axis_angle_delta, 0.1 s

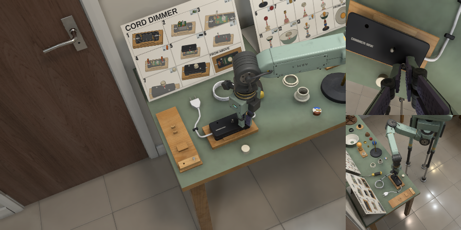R 589 -225 68, 0 1 -100, -42 -91 -1, 7. Base. Camera 437 365 966, 35 -48 -80, -91 -40 -15

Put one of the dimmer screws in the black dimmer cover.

position: 0.3 0.3 -0.1; rotation: 0.00 0.02 -1.00 27.0; gripper: 0.0
